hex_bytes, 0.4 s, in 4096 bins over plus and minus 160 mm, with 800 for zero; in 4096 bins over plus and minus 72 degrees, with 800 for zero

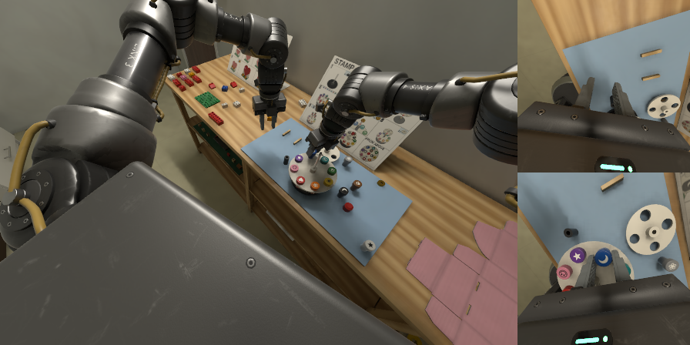R 204 487 424, -10 98 18, 89 0 46, 29. L 36 462 534, 0 100 0, 98 0 21, 34. Camera 597, 0 83 56, 100 0 0

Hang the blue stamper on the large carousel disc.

7DE8068B88037FB80099A800800800800800800B20
